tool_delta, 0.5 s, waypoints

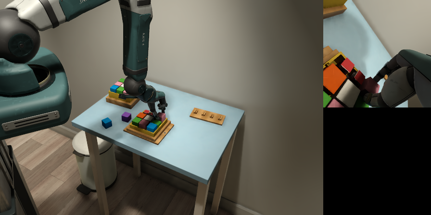R 8 678 888, 22 97 -4, 50 -8 87, 15, tips 15 25 124, 15 67 125, 6 43 71. Base. Camera 743, 1 59 81, 100 -2 0

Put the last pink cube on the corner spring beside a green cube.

R499501500500500500503t500498500i500503500m500500500 B500500500
